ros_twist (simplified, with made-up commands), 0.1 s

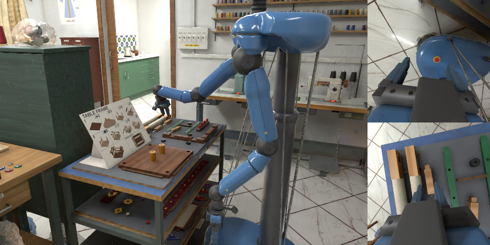R 578 -567 874, -13 -48 -87, -97 24 1, 29. L 176 216 513, 0 0 -100, 0 -100 0, 94. Base. Camera 154 1357 1436, 14 -94 -30, -99 -15 0

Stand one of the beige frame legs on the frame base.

right_twist: {linear: {x: -0.001, y: -0.009, z: -0.006}, angular: {x: 0.00, y: 0.00, z: 0.00}}
right_gripper: {position: 0.029}
left_twist: {linear: {x: 0.000, y: 0.000, z: 0.000}, angular: {x: 0.00, y: 0.00, z: 0.00}}
left_gripper: {position: 0.094}
cmd_vel: {linear: {x: 0.000, y: 0.000}, angular: {z: 0.00}}
